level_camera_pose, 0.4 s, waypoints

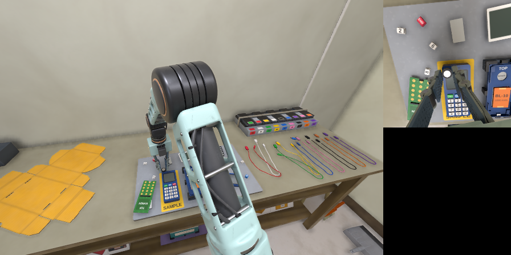R -142 589 496, -1 100 0, 92 1 40, 23. Base. Camera 660, 0 57 82, 100 0 0
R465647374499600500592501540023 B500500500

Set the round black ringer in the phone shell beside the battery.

R490647374501600500596499527019
